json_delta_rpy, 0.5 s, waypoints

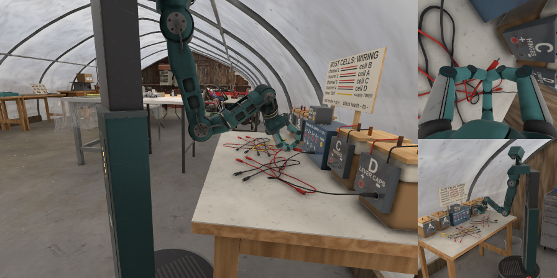R 462 -217 93, 31 -57 -76, -46 -79 40, 0, tips 0 -9 136, 5 3 135, -8 5 136. Base. Camera -233 -694 327, 52 82 -25, 84 -53 2

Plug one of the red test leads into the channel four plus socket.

{"arm": {"position": {"x": 103.8, "y": 70.4, "z": 10.0}, "rotation": {"roll": -1.8, "pitch": 1.9, "yaw": 14.7}, "thumb": {"thumb_x": 0.0, "thumb_y": 4.1, "thumb_z": -2.1}, "index": {"index_x": -2.1, "index_y": -1.1, "index_z": -1.2}, "middle": {"middle_x": 3.1, "middle_y": -2.1, "middle_z": -2.1}}, "base": {"forward": -0.3, "left": 0.0, "turn_left": 0.0}}
